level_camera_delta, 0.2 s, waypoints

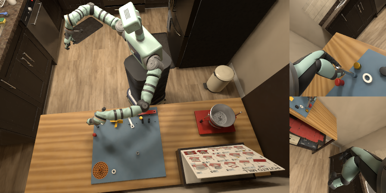R -587 921 871, -10 99 10, -52 3 -86, 28, tips 13 12 90, 13 67 92, 5 36 62. L -382 1100 301, 0 100 0, 100 0 3, 0, tips 13 -30 104, 13 -50 105, 5 -36 62. Base. Camera 1207, -1 90 43, 100 1 0

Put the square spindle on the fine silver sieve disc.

R500500500500500500501t500500500i500500500m500500500 L500496499500500500499t501491497i502509497m500500497 B500500500
